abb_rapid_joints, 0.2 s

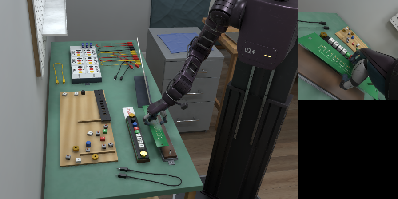R joints -37 24 0 123 -15 -66 67, 254 -300 64, 1 0 -100, 71 -70 1, 27, tips 13 12 91, 14 67 91, 5 37 56, -8 34 50, -18 34 45. Torso joints 775. Base. Camera 1223 226 896, -73 -42 -54, -54 84 7
MoveAbsJ [-37.0,24.4,0.0,123.4,-14.7,-66.1,66.9], vmax, fine, tool0;
g_MoveTo 26.7;
Set_thumb [13.2,12.5,91.0];
Set_index [13.6,66.9,91.3];
Set_middle [5.0,36.7,55.8];
Set_ring [-8.2,34.4,49.9];
Set_little [-18.1,33.9,45.4];
Set_torso [775.1];
Set_base [0.0,0.0,0.0];

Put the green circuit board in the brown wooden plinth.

MoveAbsJ [-36.6,24.0,-0.4,121.7,-15.1,-64.8,67.1], vmax, fine, tool0;
g_MoveTo 11.8;
Set_thumb [13.2,16.4,89.7];
Set_index [13.4,63.7,90.8];
Set_middle [5.0,36.7,56.2];
Set_ring [-8.3,34.1,50.4];
Set_little [-17.8,33.9,45.4];
Set_base [0.1,0.1,0.0];
